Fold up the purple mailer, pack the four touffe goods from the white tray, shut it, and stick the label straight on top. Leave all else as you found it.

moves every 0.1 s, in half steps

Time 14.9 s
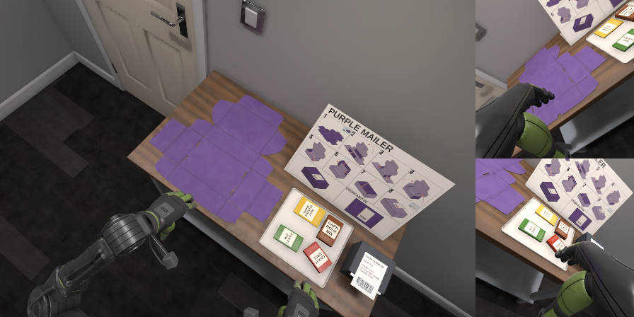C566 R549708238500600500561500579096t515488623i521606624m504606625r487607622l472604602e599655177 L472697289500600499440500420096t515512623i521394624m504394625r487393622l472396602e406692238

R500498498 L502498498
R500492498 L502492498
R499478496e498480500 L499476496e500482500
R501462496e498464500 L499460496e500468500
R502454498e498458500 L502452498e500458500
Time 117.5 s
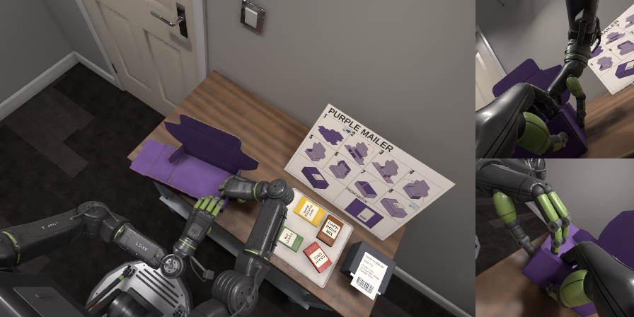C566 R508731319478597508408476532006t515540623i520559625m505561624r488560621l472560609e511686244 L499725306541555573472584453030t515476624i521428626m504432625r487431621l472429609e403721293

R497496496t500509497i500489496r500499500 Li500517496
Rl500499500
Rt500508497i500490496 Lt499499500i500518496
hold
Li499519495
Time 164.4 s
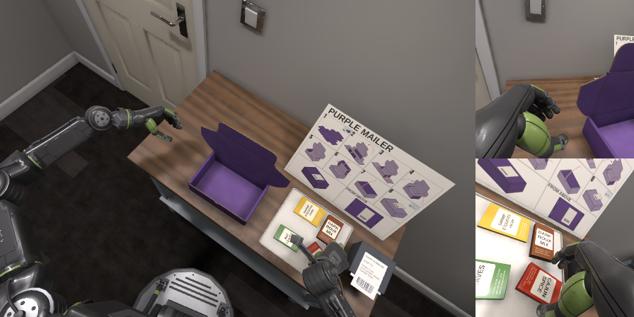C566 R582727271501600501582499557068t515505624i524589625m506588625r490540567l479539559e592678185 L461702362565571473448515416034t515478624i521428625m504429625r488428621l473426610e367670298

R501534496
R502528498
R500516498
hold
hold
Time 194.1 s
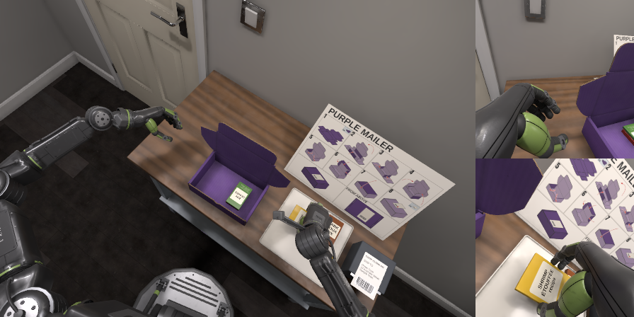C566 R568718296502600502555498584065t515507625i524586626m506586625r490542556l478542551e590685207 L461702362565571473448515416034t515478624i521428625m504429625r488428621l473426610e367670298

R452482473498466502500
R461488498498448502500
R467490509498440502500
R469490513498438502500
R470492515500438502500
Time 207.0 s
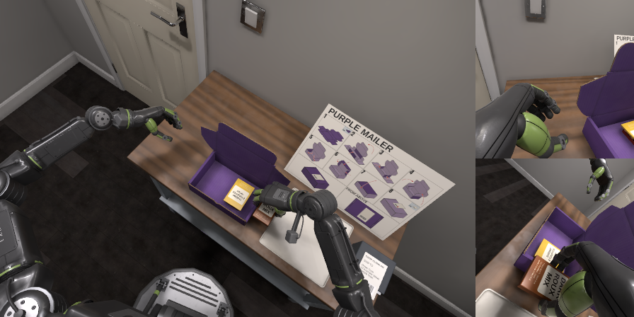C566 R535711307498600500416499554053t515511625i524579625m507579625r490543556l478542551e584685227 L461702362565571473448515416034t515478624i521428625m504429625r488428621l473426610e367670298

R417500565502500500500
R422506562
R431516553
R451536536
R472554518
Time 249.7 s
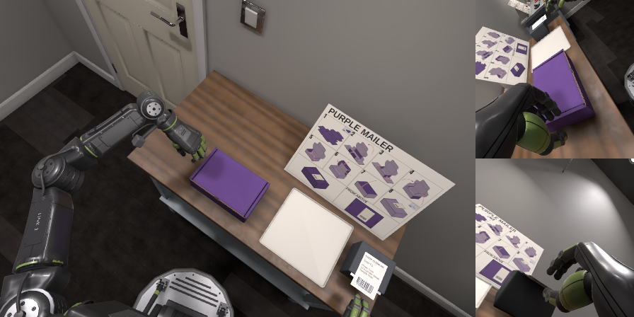C566 R602720239554531578517405525020t515529625i524564625m506564626r490540566l479539560e589662168 L474708344500600500410500543025t515473625i521433626m504433626r487432622l472431610e398673310

R506498513t500506500i500495500m500495500
R511498521500498500500
R514500524t500506500i500494500m500494500
R513500522500498500500t500506500i500494500m500494500
R511500519t500505500i500494500m500494500
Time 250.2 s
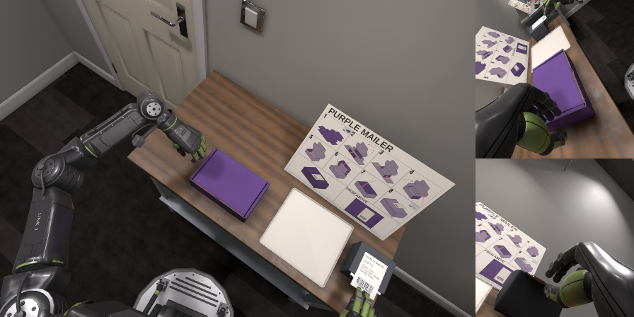C566 R606720244553531579517405526007t515536625i524558626m506558626r490540566l479539560e590663169 L474708344500600500409500543025t515473625i521433626m504433626r487432622l472431610e398673310

R506498513t500505500i500494500m500494500
R503496508t500504500
R501496504t501512496i499494498m500494497r500500499l500500499
Rt503526488i497488494m499489493r500500497l500500497
Rt505537479i495482491m498483489l501500497
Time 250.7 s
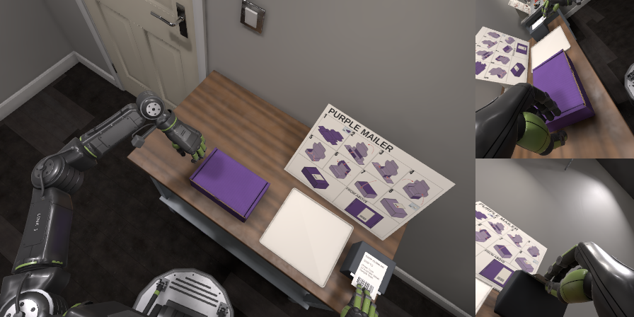C566 R607720246553531579517405526000t515541625i524553626m507553625r490540565l478539559e590664169 L474708344500600500410500543025t515473625i521433626m504433626r487432622l472431610e398673310

Ri495482491r500500497
Rr500500497l501501498
Rt505534481i495482491l501500498
Rr500500497l500500498
Rr500500497l500500498
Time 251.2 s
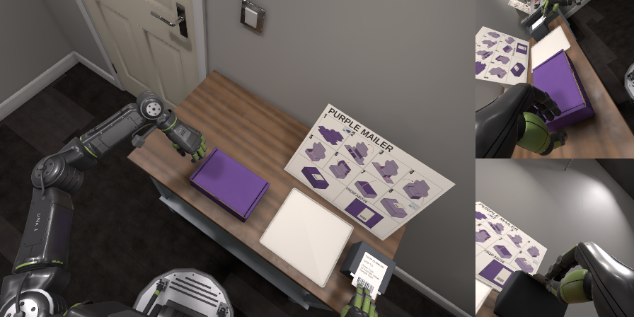C566 R607720247553530579517405525000t515543624i523552625m507552624r491540561l479540555e590664169 L474708344500600500409500543025t515473625i521433626m504433626r487432622l472431610e398673310

hold
R497494496r500501497l500501498
R495486495
R491474491
R490460487r499501499l500501499
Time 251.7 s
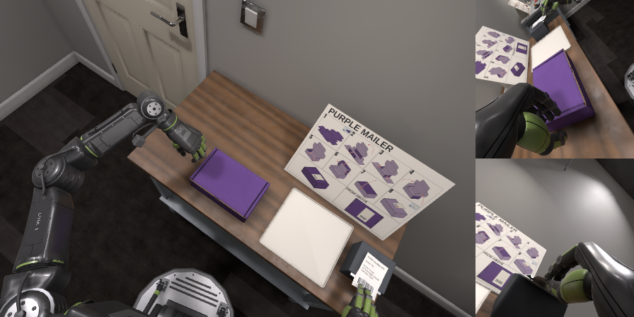C566 R607717246553531579517405525000t515543624i524552625m507551624r491541557l479541552e590661168 L475708344500600500409500543025t515473625i521433626m504433626r487432622l472431610e398673310

R491444493
R489436508t503524488i496485493m498487493r499501499l500501499
R475448538t502520490i497487494m498489494r500501499
R461468566r500502499
R452484584i497487494
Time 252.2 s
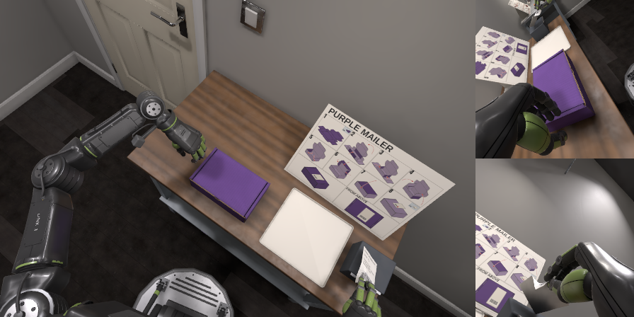C566 R601705253553531579517405526000t514546623i525549624m504551624r490542556l478542551e588653167 L474708344500600500409500543025t515473625i521433626m504433626r487432622l472431610e398673310

R445490591t504521489i496490495m501488493
R443490593t505523489m501487493
R445490593t505526486i495489494m501485491
R443490593t506529484i494488494m501484490
R443492593t504529483i494487493e499590563
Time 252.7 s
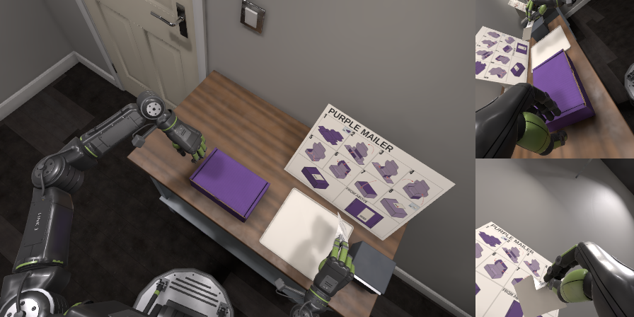C566 R587702279553531579517405526000t515547623i525549624m507552625r490543556l478542551e591676176 L474708344500600500409500543025t515473625i521433626m504433626r487432622l472431610e398673310

R442492589m498483489
R435490582i493489494
R422486558
R406482536
R397478525e468562571
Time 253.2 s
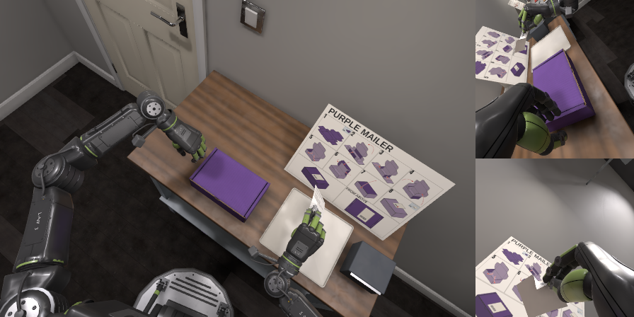C566 R567699299552531579517405526000t515547622i526547623m505551624r490543556l478542551e586698195 L474708344500600500409500543025t515473625i521433626m504433626r487432622l472431610e397673310

R394478520e461560578
R394480520e451560580
R394482520e439558582
R397488527e431552583
R400496535e423546582
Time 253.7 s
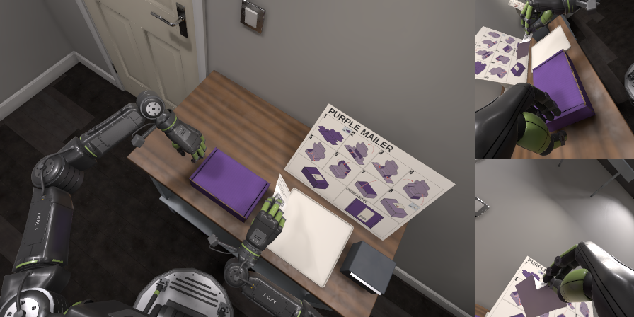C566 R538695306552531579517405526000t515547622i526547623m505551624r490543556l478542551e572714217 L474708344500600500409500543025t515473625i521433626m504433626r487432622l472431610e397673310

R401502541e419538579
R404508546t505527484i493488494m499482489e414530573
R404512550e413522567
R410512550e416514561
R429508541e432506546
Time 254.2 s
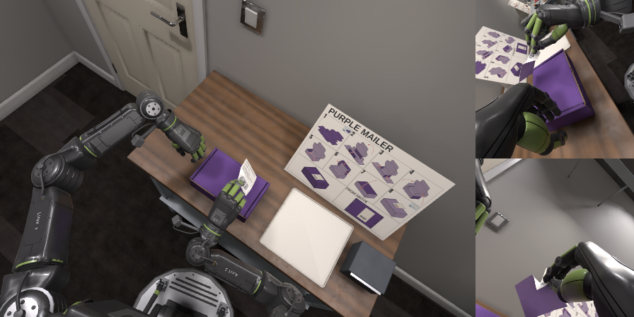C566 R511697320553531579517405526000t515547622i525548624m506552624r490543556l478542551e548722237 L474708344500600500409500543025t515473625i521433626m504433626r487432622l472431610e397673310

R450506530i494486492e452502529
R476502514
hold
hold
hold
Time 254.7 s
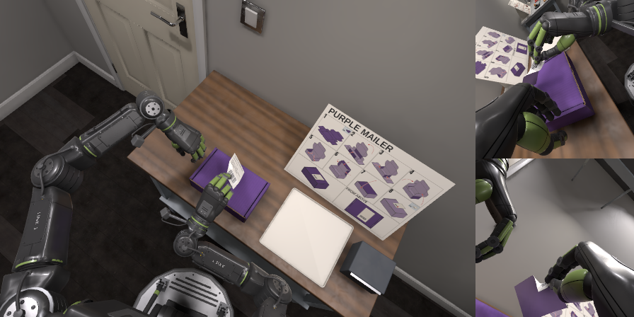C566 R505699324552531579517405526000t514547622i522548624m506552624r490543556l478542551e541722241 L474708344500600500409500543025t515473625i521433626m504433626r487432622l472431610e397673310

hold
R504498497
L503498495
R503498495
Rt507528484i497486493m498482488
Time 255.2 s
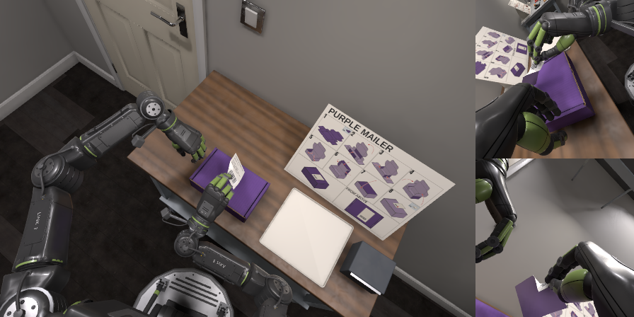C566 R505699324552531579517405526000t514547622i522548624m506552624r490543556l478542551e542722241 L474708344500600500409500543025t515473625i521433626m504433626r487432622l472431610e397673310

hold
R502498498
R502498498500498498500 L502496500
R502498498497496494500 L505496503
R501498496492492489500 L509498507
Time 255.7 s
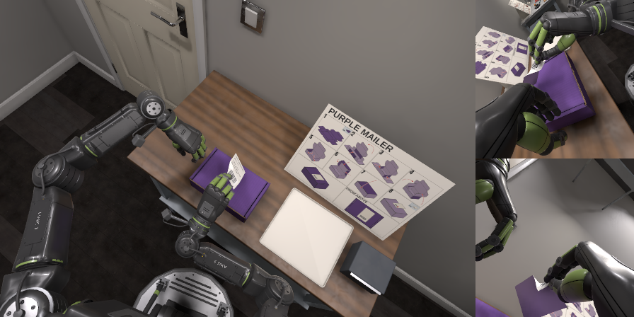C566 R505699324552531580514405527000t514547622i524548624m506551624r490543556l478542551e543722241 L475708344500600500409500543025t515473625i521433626m504433626r487432622l472431610e398673310

R501498496487486482500 L514498510
R501498496485484478500 L516498514
R501498496485484478500 L514496514500498500500
R501498496487484480500e544476496 L514498514
R501496496487482480500 L514498514
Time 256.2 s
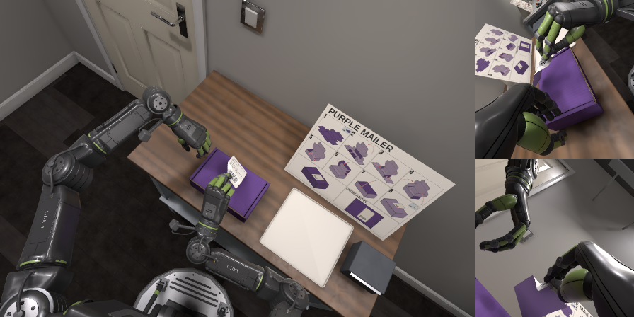C566 R505699323546532583491409540000t514547622i524548624m506551624r490543556l478542551e553717239 L478708349500600500409500542025t515473625i521433626m504433626r487432622l472431610e404672311

R501496496485482478500 L514498514
R501496496485484478500 L514496516
R501496496485484478500 L514496516
R501498496485484478500t507527485m498481488 L514498514
R501498496487486482500 L512498512
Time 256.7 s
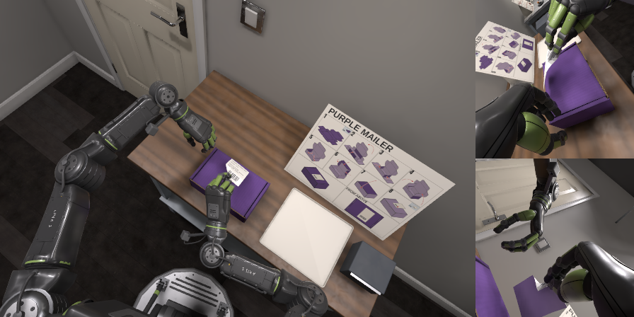C566 R505698323540535585466420549000t514547622i524548624m506551624r490543556l478542551e563710237 L482708353500600500409500542025t515473625i521433626m504433626r487432622l472431610e413670312

R499498496490488485500 L509498509
R500496498493492491500 L505498505
hold
L500496498
hold
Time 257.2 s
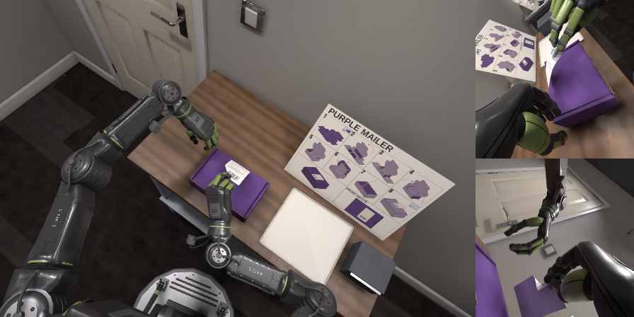C566 R505698323537537585457426551000t514547622i524548624m506551624r490543556l478542551e567706237 L484708355500600500409500542025t515473625i521433626m504433626r487432622l472431610e416669312

hold
hold
hold
R498498498e501492506
Re501492506
hold
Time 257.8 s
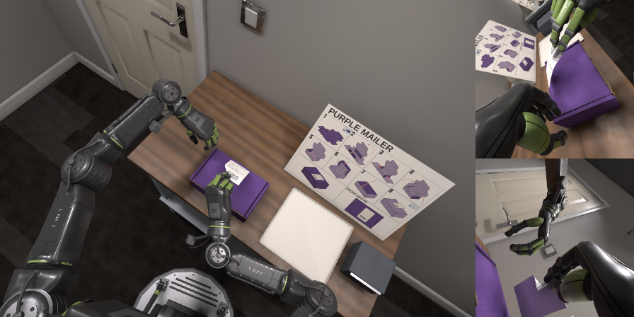C566 R504698323537537585457426551000t514547622i524548624m506551624r490543556l478542551e567705237 L484708355500600500409500542025t515473625i521433626m504433626r487432622l472431610e416669312

Rm498481487
R500498498
hold
R498502498499502496500
R496508499497504494500
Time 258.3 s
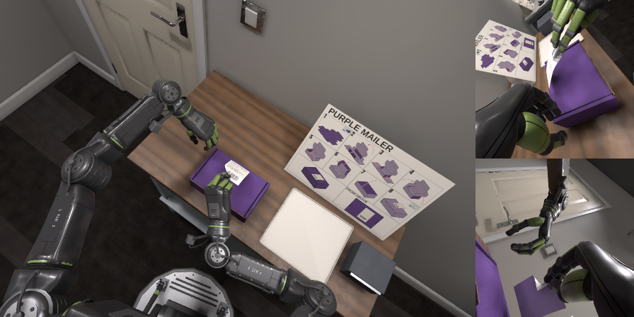C566 R504699323539537584456427552000t515547622i524548624m506551624r490543556l478542551e567706238 L484708355500600500409500542025t515473625i521433626m504433626r487432622l472431610e416669312

R496516499497504496500
R496524499497504496500
R495526497
R497526494
R495526491498500502500
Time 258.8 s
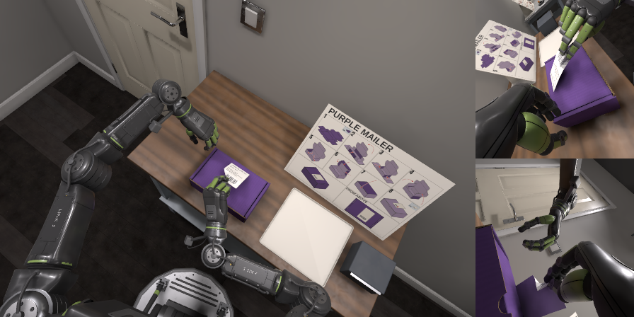C566 R503706323542538583456429555000t515547622i524548624m506551624r490543556l478542551e564709237 L484708355500600500409500542025t515473625i521433626m504433626r487432622l472431610e416669312

R494526489496500503500
R494524489494500503500
R495522491494500503500
R497518492e498502500
R497512494498500502500
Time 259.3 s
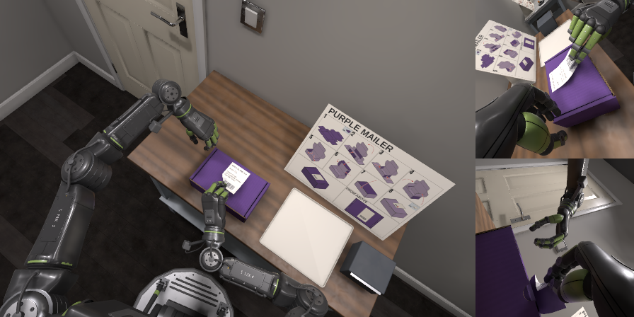C566 R502713320541542581458430558000t515547622i524548624m506551624r490543556l478542551e563712235 L484708355500600500409500542025t515473625i521433626m504433626r487432622l472431610e416669312

hold
R500498498
hold
hold
L518500485
L540502472
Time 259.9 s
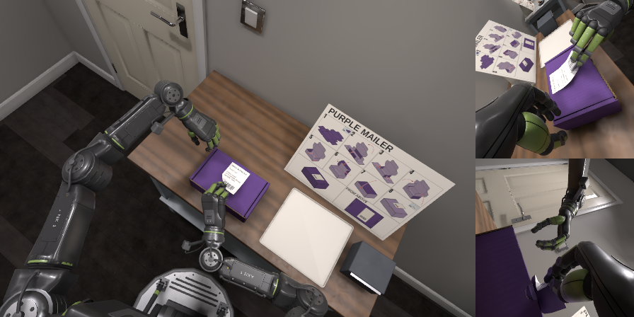C566 R502713320541543581458430558000t515547622i524548624m506551624r490543556l478542551e563712235 L487708354500600500409500542025t515473625i521433626m504433626r487432622l472431610e417669312

Rt507526485m498480486 L565504458e526502498
L580504450e536502497
L587504445e546504495
L587508445e551506492
R500498498 L578510450e549508491
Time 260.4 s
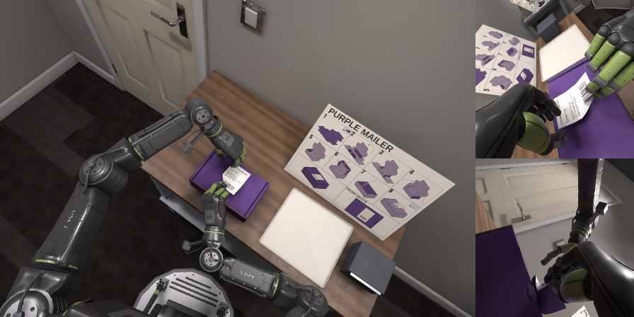C566 R502713320541543581458430558000t514547622i524548624m506551624r490543556l478542551e563712235 L509710340500600500409500542025t515473625i521433626m504433626r487432622l472431610e427670311

L563518458e541510490
L537530474
L513536490
L500530498
L496520499
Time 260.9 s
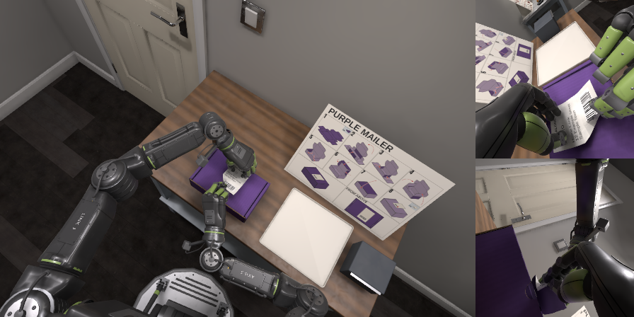C566 R502713320540543581458430558000t514547622i524548624m506551624r490543556l478542551e563712235 L516719335500600500409500542024t515473625i521433626m504433626r487432622l472431610e432674309

L498510498
L498506498
hold
Rt506520490i496490495m499485490 Lm500499500
Rt502507497i499496498m500495497
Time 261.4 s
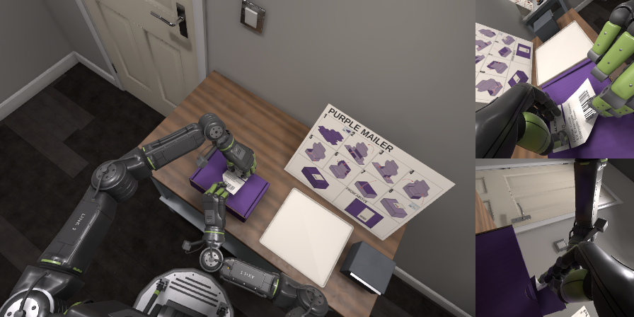C566 R502713320540543581458430558000t514546622i522549624m506551624r490543556l478542551e563712235 L516719335500600500409500542024t515473625i521433626m504434625r487432622l472431610e432675309

Rt500499500i501501500m500501500
Rt501497500i501503500m500503500
Rt500495500i501505500m500505500 Li500500499
Rt500485501i501513501m500513500r500498504l501498502 Lt499501499
Rt501482501i500515500m500514500l500499503
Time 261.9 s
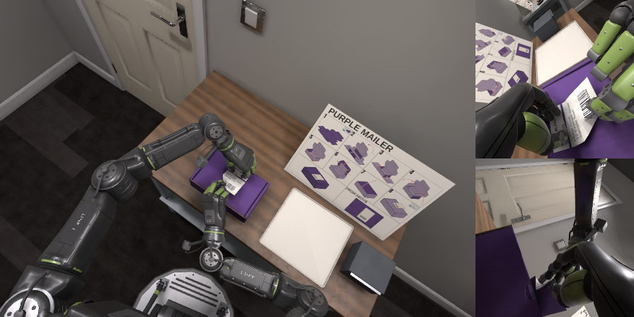C566 R502713320540542581458430558004t513540622i525558625m506560624r490542557l479541552e563712235 L516719335500600500409500542024t516473624i521433625m504434625r487432622l472431610e432675309

Rt502480502i499511501m500508501r500498507l501498506 Lm500499500
Rt503482502i499504500m501501501r500500504 Li500498500
Rt504485503i500499501r500500503l500500503 Lt500495499i500501500m500501500
R500500500t501495501r500500502l500500502 Lt501488497i500505499m500503499
R495498493t499505500i500499500r500500502l500500502 Lt502480495i500509498m500505499
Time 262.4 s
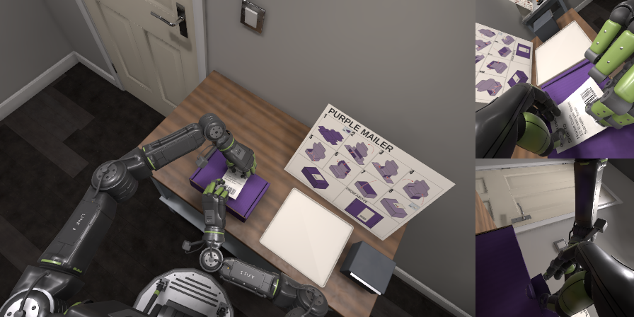C566 R502713320541543581458430558029t516520625i524564626m507564625r490541563l478540558e563712235 L516719335500600500409500542016t516466622i521435624m504435624r487432622l472431610e432675309

R490496485t499509500r500500502 Lt502483495i500509498
R484494476500502500500 Lt499510503i500496501m500497501
R482494470503504504500t500504500r500499501 Li500493502m500495502
R481490466505514518500r500499501 Lm500493503
R482484462509524531500t500494500i500507500m500507500 Lt499510502i500495501
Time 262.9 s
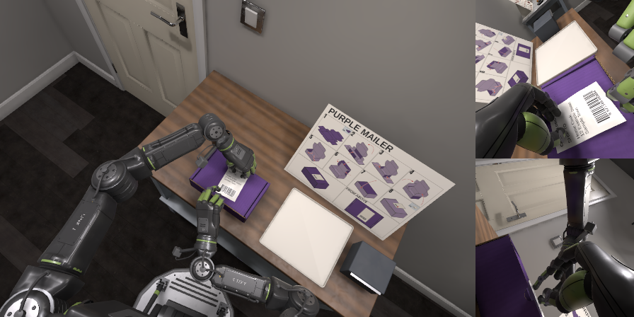C566 R498712313542545579470425559020t515529624i524564625m507564625r490540566l478540559e558717234 L516719335500600500409500542020t515469623i521434625m504434625r487432622l472431610e432675309

R486482458512532539500t500482500i500519500m500519500e433548500 Lt499507502i500497501m500495502
R489482453512536543500t500471500i500529500m500527500e425546499 Lt499507502
R491482451513538547500t500468499i500534499m500534500e416548492
R495482450513538547500t500477499m500526500e407554471
R496486458509530537500t500485498e413550458 Lt500505501i500501500
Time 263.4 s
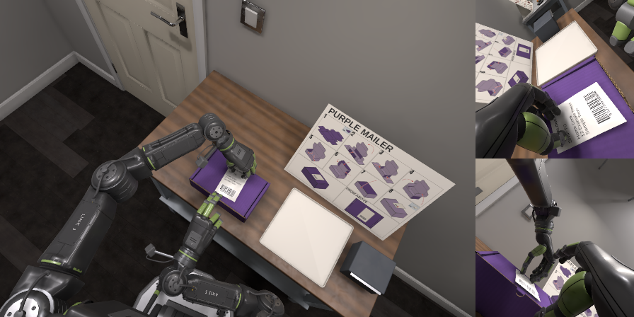C566 R496708300546555570522417551096t515492624i524604625m507604626r490540566l479540559e537730231 L516719335500600500409500542026t515473625i521432626m504432626r487432622l472431610e432675309

R498490470506522525500i500504499e432534463 L498506498
R500494484504512512500e463516481 Lt500505500
Li500501500m500498501
R502498500500502500500
Lm500499501
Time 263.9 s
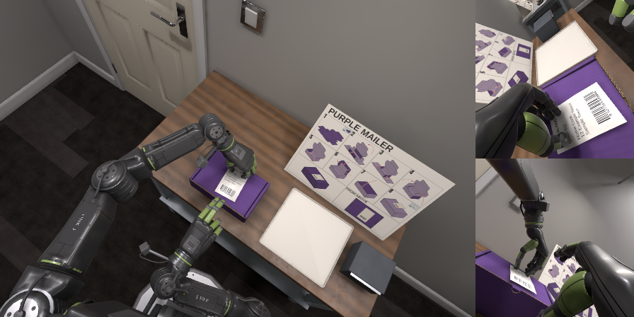C566 R496707297547558567533418547096t515488623i524606624m507606626r490540566l479540559e527735226 L516719335500600500409500542028t515476624i521433626m504432625r487432622l472431610e433675309

hold
Lt500501501
hold
Lt500500501
Lt500500499
Lt500500499
hold
Lt500499500m500500501
hold
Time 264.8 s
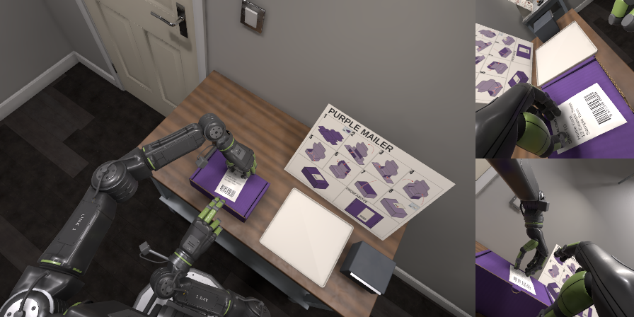C566 R496707297547558567533418547096t515488623i524606624m507606626r490540566l479540559e527735226 L516719335501600500409501542027t515475624i521433626m504432625r487432622l472431610e432675309

Lt500498500
hold
hold
hold
Lm500499500
hold
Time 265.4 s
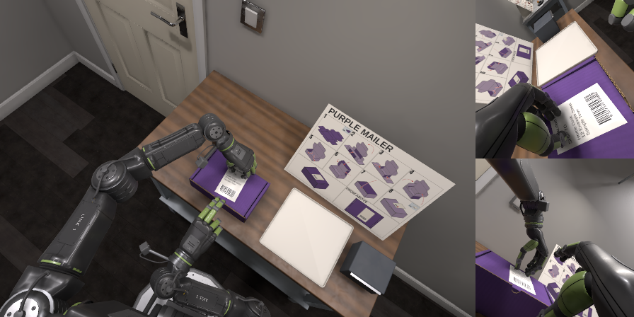C566 R496707297547558567533418547096t515488623i524606624m507606626r490540566l479540559e527735226 L516719335501600500409501542025t515473624i521433626m504433625r487432622l472431610e432675309

hold
hold
Lm500500501
hold
hold
Lm500501500
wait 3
Li500500499
hold
hold
Li500500501
hold
Lt500501501m499501501
hold
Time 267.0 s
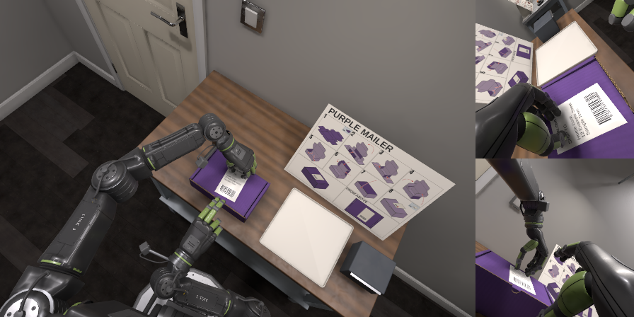C566 R496707297547558567533418547096t515488623i524606624m507606626r490540566l479540559e527735226 L516719335501600500409501542024t515473624i521434626m504433625r487432622l472431610e432675309

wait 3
Lt500501500m501500500
Lm501499500
L496502501
L496496501
L491492491
L484486476
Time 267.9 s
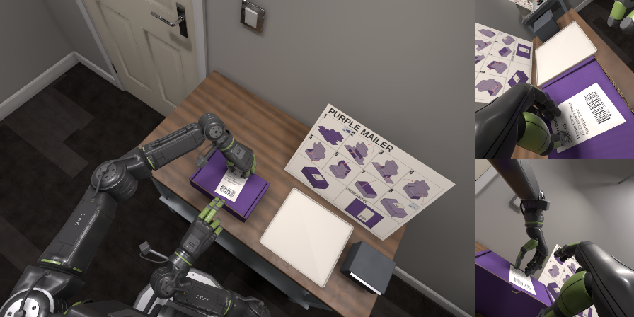C566 R496707297547558567533418547096t515488623i524606624m507606626r490540566l479540559e527735226 L515719335500600500409500542025t515473625i521433626m504433626r487432622l472431610e431675309

R497498496 L481492468
L482506472
L489514483
L497512492
L500504498
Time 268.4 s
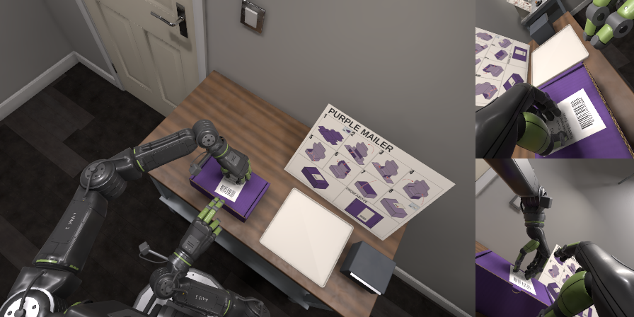C566 R495707297547558567533418547096t515488623i524606624m507606626r490540566l479540559e527735226 L512719330500600500409500542025t515474625i521434626m504433625r487432622l472431610e424678310

L500500498t500499500
L494494489i500499500e490490503
L487488478e479492505
L482492472
L482504472
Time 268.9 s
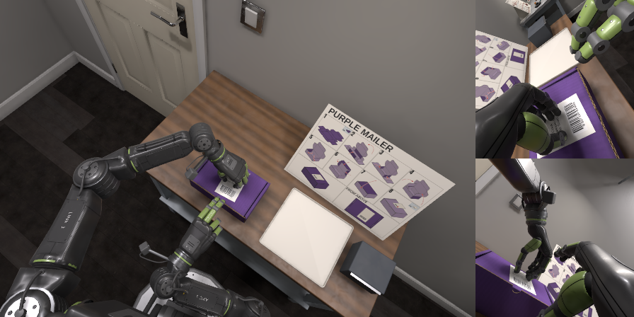C566 R495707297547558567533418547096t515488623i524606624m507606626r490540566l479540559e527735226 L509719325500600500409500542025t515473625i521433626m504433626r487432622l472431610e420677311

L487510482
L497510492
hold
L500498498
L494494489
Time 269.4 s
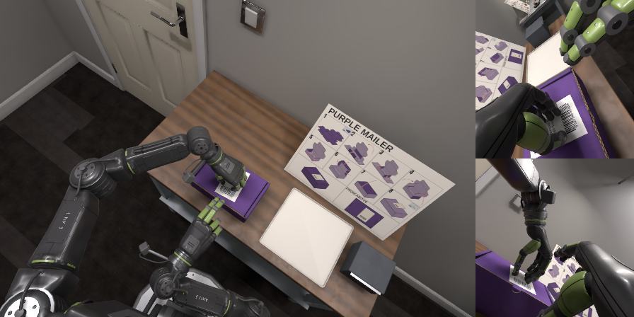C566 R495707297547558567533418547096t515488623i524606624m507606626r490540566l479540559e527735226 L508719324500600500409500542025t515473625i521433626m504433625r487432622l472431610e417678311

L487488478
L484492472
L484504472
L489512481
L495510493
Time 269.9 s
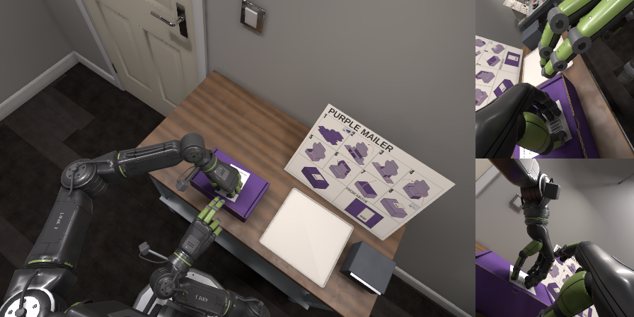C566 R495707297547558567533418547096t515488623i524606624m507606626r490540566l479540559e527735226 L504720318500600500409500542024t515473625i521433626m504433625r487432622l472431610e412679311

L499508496
Lt501501500
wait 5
Lm499499500
hold
hold
Lt502501499i501500499
hold
Lt502501500
Lm501500501
